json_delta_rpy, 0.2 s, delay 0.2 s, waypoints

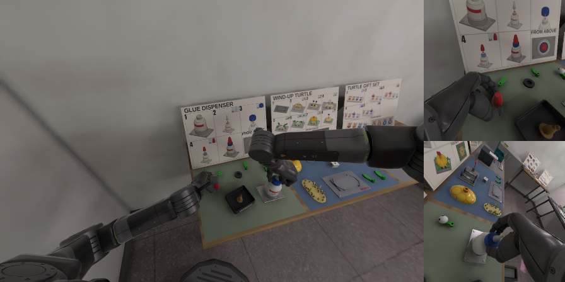R 455 -153 99, 0 1 -100, 20 -98 0, 30, tips 15 24 124, 24 68 125, 5 69 125, -10 42 57, -22 41 51. L 423 85 25, 29 -51 -81, -86 -51 0, 33, tips 15 -23 125, 23 -71 125, 6 -71 126, -10 -40 66, -22 -39 60. Base. Camera 108 19 580, 72 17 -68, 22 -98 -1

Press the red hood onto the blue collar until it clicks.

{"right": {"position": {"x": -0.2, "y": 0.2, "z": -0.3}, "rotation": {"roll": -0.2, "pitch": 0.1, "yaw": -52.2}, "grip": 0.17, "thumb": {"thumb_x": 3.4, "thumb_y": 27.5, "thumb_z": -8.5}, "index": {"index_x": -1.8, "index_y": -12.8, "index_z": -3.6}, "middle": {"middle_x": 0.0, "middle_y": -13.3, "middle_z": -4.9}, "ring": {"ring_x": -1.0, "ring_y": 1.0, "ring_z": -1.0}, "little": {"little_x": 0.3, "little_y": 0.0, "little_z": -0.1}}, "left": {"position": {"x": 1.3, "y": -2.6, "z": -4.6}, "rotation": {"roll": 0.0, "pitch": -0.1, "yaw": 0.0}, "grip": 0.21, "thumb": {"thumb_x": -0.1, "thumb_y": -6.1, "thumb_z": -0.1}, "index": {"index_x": 0.0, "index_y": 6.1, "index_z": 0.0}, "middle": {"middle_x": 0.0, "middle_y": 7.4, "middle_z": 0.0}, "ring": {"ring_x": 0.0, "ring_y": 0.0, "ring_z": 0.1}, "little": {"little_x": 0.0, "little_y": -0.2, "little_z": -0.5}}, "base": {"forward": 0.2, "left": -0.3, "turn_left": 0.1}}
